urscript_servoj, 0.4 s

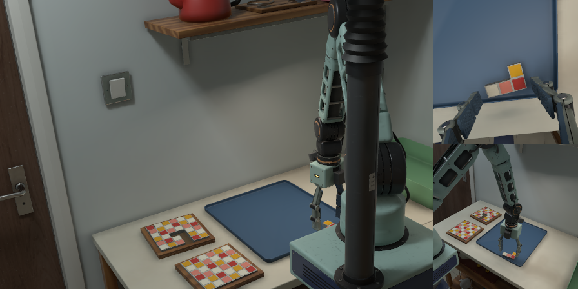R joints 30 38 4 123 -7 19 -28, 382 -174 51, 0 0 -100, 15 -99 0, 86. Torso joints 413. Base. Camera -731 742 882, 82 -42 -38, -48 -87 -8
servoj([0.5308, 0.6625, 0.0775, 2.1520, -0.1307, 0.3316, -0.4916])
rq_move(96)
set_torso([0.413])
set_base([0.000, 0.000, 0.0000])

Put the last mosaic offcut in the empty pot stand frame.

servoj([0.5196, 0.7035, 0.0695, 2.1444, -0.1380, 0.2973, -0.4897])
